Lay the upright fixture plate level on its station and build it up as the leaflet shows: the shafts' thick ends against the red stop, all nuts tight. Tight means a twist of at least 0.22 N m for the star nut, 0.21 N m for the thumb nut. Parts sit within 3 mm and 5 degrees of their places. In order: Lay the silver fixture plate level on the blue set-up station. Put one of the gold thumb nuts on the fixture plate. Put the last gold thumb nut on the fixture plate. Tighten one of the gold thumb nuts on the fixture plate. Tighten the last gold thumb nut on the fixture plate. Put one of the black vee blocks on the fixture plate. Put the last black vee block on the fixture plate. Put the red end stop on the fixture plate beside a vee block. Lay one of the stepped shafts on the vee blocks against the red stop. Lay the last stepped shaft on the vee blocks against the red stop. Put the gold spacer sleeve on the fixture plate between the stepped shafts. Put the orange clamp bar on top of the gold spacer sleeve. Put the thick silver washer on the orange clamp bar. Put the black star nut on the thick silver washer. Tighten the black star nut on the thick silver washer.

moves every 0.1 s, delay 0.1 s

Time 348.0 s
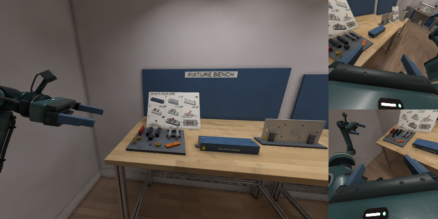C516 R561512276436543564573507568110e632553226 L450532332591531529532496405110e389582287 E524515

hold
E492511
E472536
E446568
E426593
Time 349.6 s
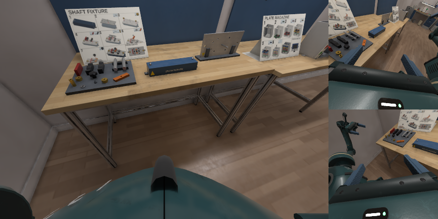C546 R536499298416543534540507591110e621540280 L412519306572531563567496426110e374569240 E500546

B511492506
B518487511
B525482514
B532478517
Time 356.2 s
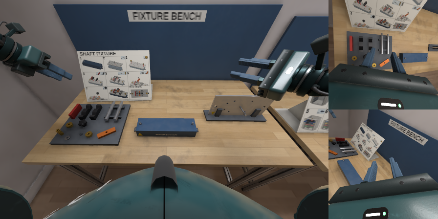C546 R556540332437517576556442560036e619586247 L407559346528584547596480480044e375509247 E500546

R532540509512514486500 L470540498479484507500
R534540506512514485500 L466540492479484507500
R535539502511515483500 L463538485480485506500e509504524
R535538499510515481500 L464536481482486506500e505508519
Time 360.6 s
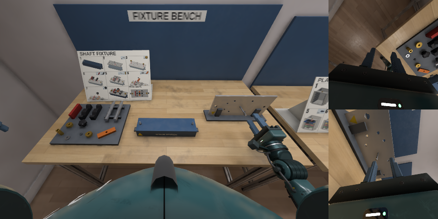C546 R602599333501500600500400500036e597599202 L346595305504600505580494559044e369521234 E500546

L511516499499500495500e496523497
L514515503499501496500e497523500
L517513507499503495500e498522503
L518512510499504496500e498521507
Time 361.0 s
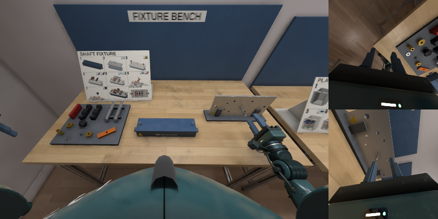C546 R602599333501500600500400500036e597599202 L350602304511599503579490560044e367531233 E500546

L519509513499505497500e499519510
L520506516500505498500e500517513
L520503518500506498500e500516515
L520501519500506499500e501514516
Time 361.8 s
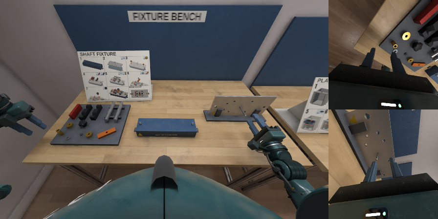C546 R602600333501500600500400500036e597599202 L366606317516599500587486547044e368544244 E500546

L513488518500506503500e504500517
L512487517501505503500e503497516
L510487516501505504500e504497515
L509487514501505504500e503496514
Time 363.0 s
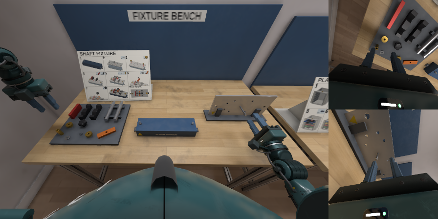C546 R602599333501500600500400500036e597599202 L378591335501600500596499528044e372540260 E500546

hold
L500500500500500500500
hold
hold
L500510500
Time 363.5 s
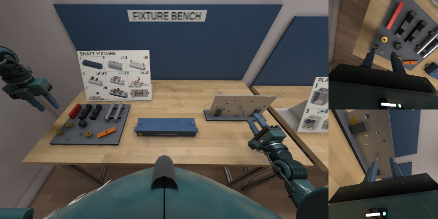C546 R602599333501500600500400500036e597599202 L378590336500600500596500528044e372540260 E500546

L499520500
L499524499
L499521499
L500516499e500501502
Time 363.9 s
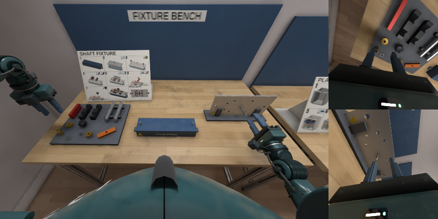C546 R602599333501500600500400500036e597599202 L378598335500600500596500528044e372541260 E500546

L500511500e500499501
L500506501
L500503500
hold
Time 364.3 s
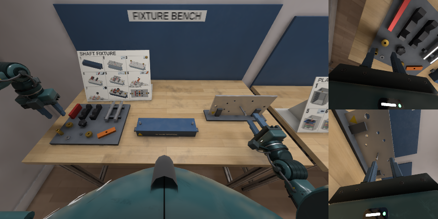C546 R602599333501500600500400500036e597599202 L378602335500600500596500528044e372541260 E500546

hold
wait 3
R501507510 L501510502
R503513520501500500488 L502521504
R503515526501499500500 L503528504
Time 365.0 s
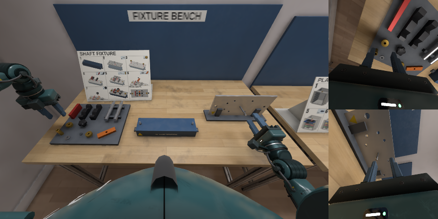C546 R602599333501500600500400500036e597600204 L378603335500600500596500528044e372542260 E500546

R502513529 L503529503
R501508531 L501524502
R500503531 L501518501
R500501525 L501510500
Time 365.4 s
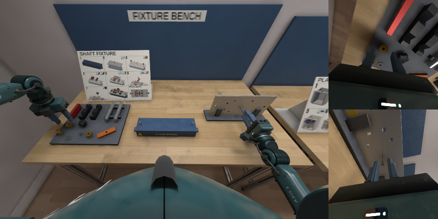C546 R603605347500499600500400499024e600603216 L379616337500600500596500528044e374545263 E500546

R500500518
R500500510
hold
hold
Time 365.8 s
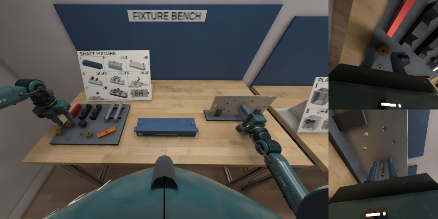C546 R603605355500499600500400499024e600605224 L379618337500600500596500528044e374546263 E500546

R500500500500500500476
R500500500
hold
hold
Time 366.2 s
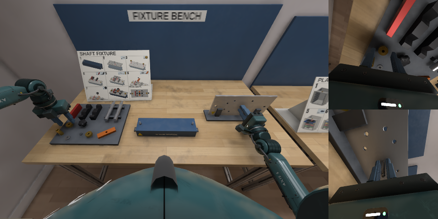C546 R603605355500499600500400499011e600605224 L379618337500600500596500528044e374546263 E500546

hold
hold
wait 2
R500494500499500500500 L500506500500501501500
R500487500 L500511500
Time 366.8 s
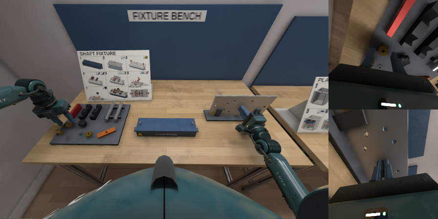C546 R603605355500499600500400499008e600605224 L379619337500600500596500528044e374546263 E500546

R500478500500500500500 L500513499
R500470499 L499510499
R500466499e502498503 L499506499
R500470499e502498503
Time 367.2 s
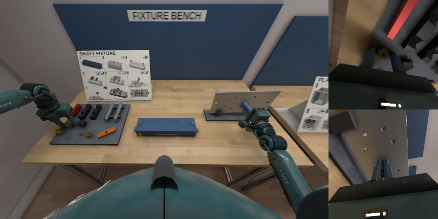C546 R603598355500502600500400502007e598606225 L379623337499600500596501527044e374547264 E500546

R500471499e501500503
R500471499e500501504
R500474499e499501505
R499475500e501499505
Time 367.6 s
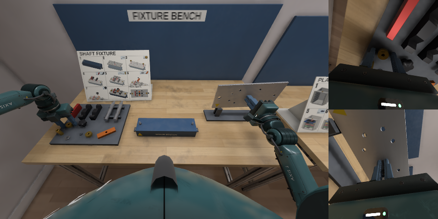C546 R603587355500502600500400502007e599605226 L379624337499600500596501527044e374548264 E500546

R500479500e501500505
R500482500e500500504
R499488500502500500500e500500503
R499493500e500500501 L500500499501500500460
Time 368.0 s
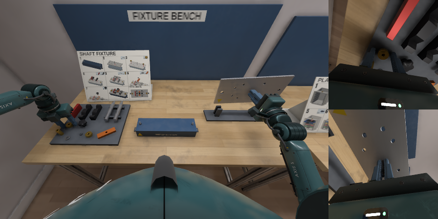C546 R603580355500502600500400502007e599605229 L379624337499600500596501527044e374548264 E500546

Re500501500 L500500499500500500460
L499500500500500500460
hold
R500497499502500500500
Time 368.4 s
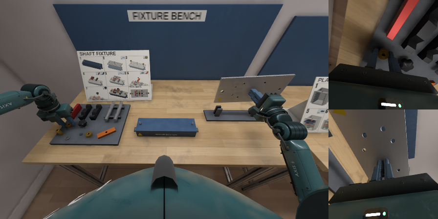C546 R603580355500502600500400502007e599605229 L379624337499600500596501527029e374548264 E500546

hold
hold
R499497500
hold
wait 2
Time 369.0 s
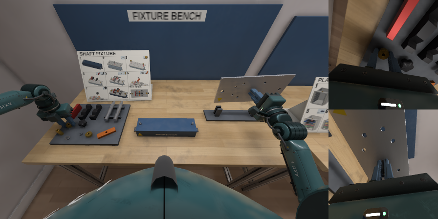C546 R603579355500501600500400501007e599605229 L379624337499600501596501527028e374548264 E500546

hold
hold
R499496498 L499500499
hold
R499497499502500500500
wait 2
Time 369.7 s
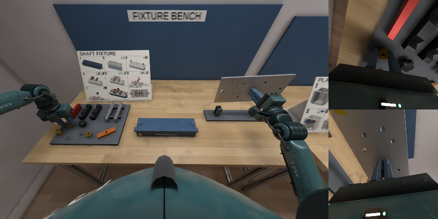C546 R603579355500501600500400501007e599605229 L379624337499600501596501527028e374547264 E500546

R496497499498500500500 L501490499
R492496498494500500500 L504479498
R488495498490500500500 L512471498500501500500
R486496498488500500500 L519469498500502500500
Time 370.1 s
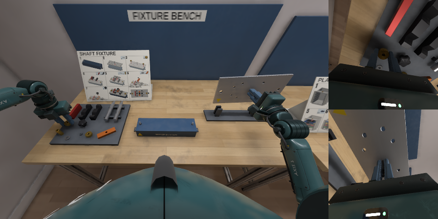C546 R601579355500506600500400506008e598606230 L380619336499600501596501527028e373546262 E500546

R483497497486500501500 L523469498500503500500
R482497496485500501500 L524470497500503500500
R482496496485500500500 L526472497499503499500
R483496496484500500500 L528474497499504499500
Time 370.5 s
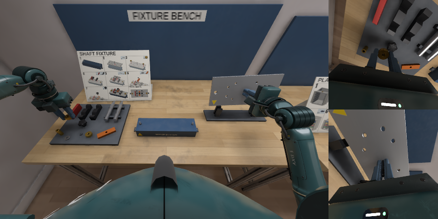C546 R593579353500533595501405533008e599605238 L391605335499600501597501523028e373543261 E500546

R482496496484500500500e506489533 L531478497500504500500
R481496495484500500500e503488535 L534483497500504500500e503493508
R477497494484500500500e500488535 L536488497500504500500
R471499493485500501500e503482534 L537493496500504500500
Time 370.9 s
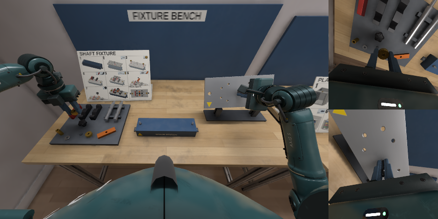C546 R585578351501557582502418557007e602601253 L405596334499600501599501517028e374541264 E500546

R462501491485500501500e508476533 L538497496500505499500
R455503490484500500500e507472536 L538498496500505499500
R451505489484500500500e500473538 L538499497500504500500
R449506488485500501500e493475538 L538500497500504500500
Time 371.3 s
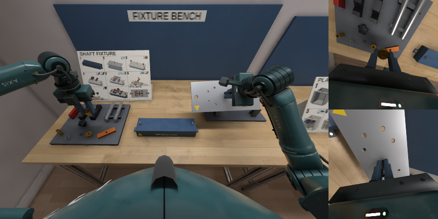C546 R568580348502576565503435576007e604591268 L422594333499600501599501510028e377540270 E500546

R448505488485500501500e487476538 L539500496499505500500
R447505488485499501500e481476538 L538500496500505500500
R447505488485499501500e476476536 L535500497500504499500
R447505488485500501500e473476533 L531500497500503499500
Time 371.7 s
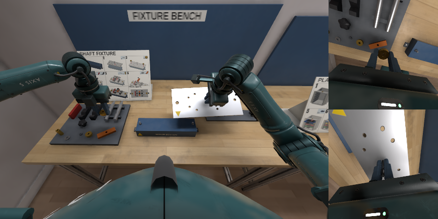C546 R546584343502589545504455589008e598581285 L438594332499600501600501503028e382540279 E500546

R447504488485500501500e471474531 L523499497500502500500
R447504488485500501500e468476528 L515500498500502500500
R447503488485500502500e466476525 L508500499
R449503488485500502500e467476521 L504499500
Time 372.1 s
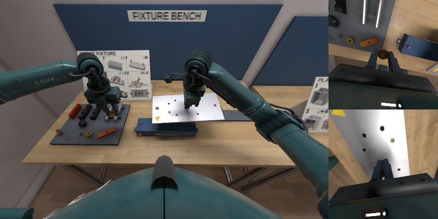C546 R524587338502597522505478597008e586571298 L447595331499600500600501500028e387540284 E500546

R456506489487500501500e471476517
R464510491490500501500e476481512
R476515494493500501500e486489506
R486517496496499501500e494494503
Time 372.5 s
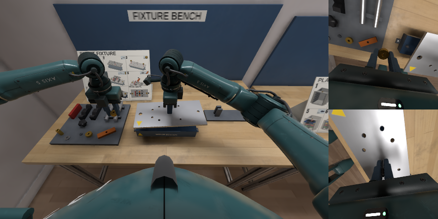C546 R507592334501600504506496600008e574562305 L448595331499600500600501500028e388540285 E500546

R494514498e500496501 L500500499
R498509499e502496501
R500504500e503494501
Re503494501
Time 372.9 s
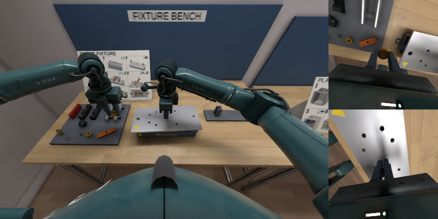C546 R504599333501600502505498600008e573560306 L448595331499600500600501500028e388540285 E500546

R500497500
R500498499499500500500
hold
hold
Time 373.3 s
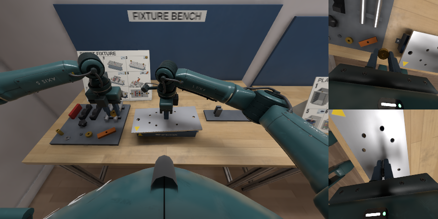C546 R505600333501600501505499600008e573559306 L448595331499600500600501500028e388540285 E500546

hold
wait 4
R500499500
R500501500499501501500
R501502500499502501500
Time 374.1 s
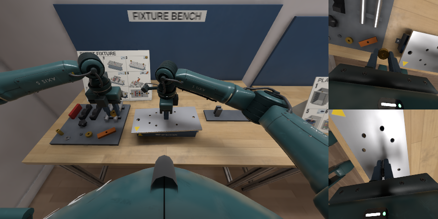C546 R504600333500600501505499600007e573559306 L448595331499600500600501500028e388540285 E500546

R501502501
R501502500500501500500
R500502500500502500500
R500502500500502501500
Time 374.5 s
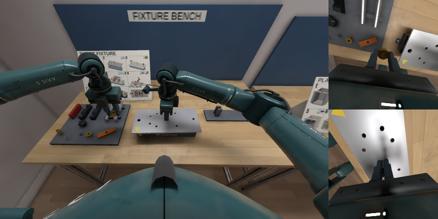C546 R505602334500600500508500600007e574560305 L448595331499600500600501500028e388540285 E500546

R500502500500501501500
R501502500500501501500
R501502500
R501502500500501500500
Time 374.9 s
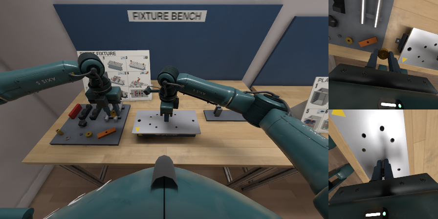C546 R505605334498600500510500600007e574562305 L448595331499600500600501500028e388540285 E500546

R500502500
R500502500
R500502500
R500502500
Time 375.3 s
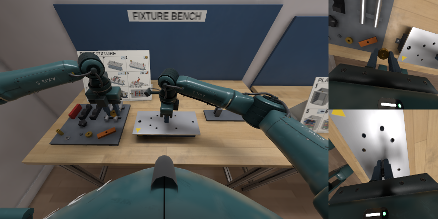C546 R505607334498600500511500599007e574563305 L448595331499600500600501500028e388540285 E500546

R500503499
R500503499
R500502499
R500502500
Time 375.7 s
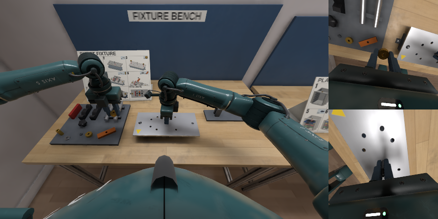C546 R505609334498600500511500599007e574564304 L448595331499600500600501500028e388540285 E500546

R500502500
R500503500
hold
R500497500500500500500
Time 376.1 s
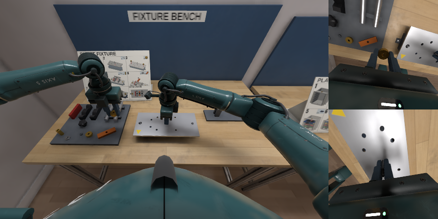C546 R505610334498600501511499599008e574564304 L448595331499600501600501500028e388540285 E500546

hold
hold
hold
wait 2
R500500499499500500519
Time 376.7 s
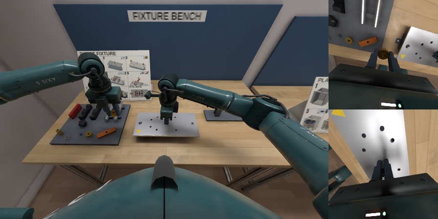C546 R505610334498600501511499599008e575564304 L448595331499600500600501500028e388540285 E500546

hold
hold
hold
hold
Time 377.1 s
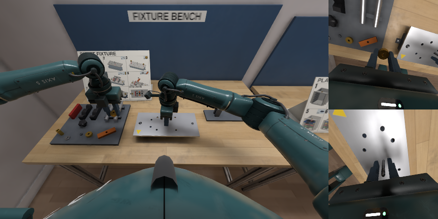C546 R505610334498600500511500599027e574564304 L448595331499600501600501500028e388540285 E500546

hold
hold
hold
R500501500
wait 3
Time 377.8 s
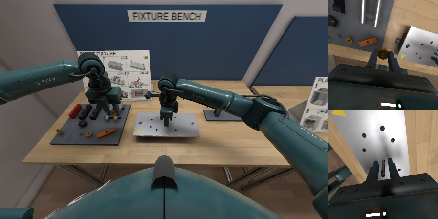C546 R505610334498600500511500599027e574564304 L448595331499600500600501500028e388540285 E500546

R500486501500500500514
R500471501
R501459501
R503455501500502500500e504468507
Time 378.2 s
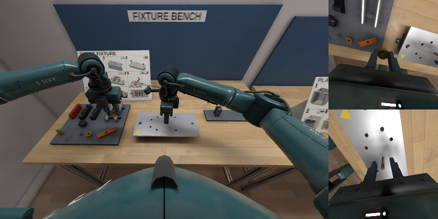C546 R505602334498600500511500599040e574561305 L448595331499600500600501500028e388540285 E500546

R513462500502507501500e516463504
R523476499503513501500e528474497
R529489499503516502500e531490492
R530497499503517502500
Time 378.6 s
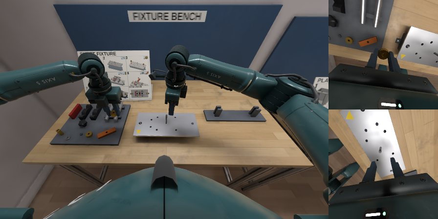C546 R512588334497600504524497597041e581549306 L448595331499600501600501500028e388540285 E500546

R531500499503518502500
R531501499504517502500
R531501498504517502500
R531500498504517502500
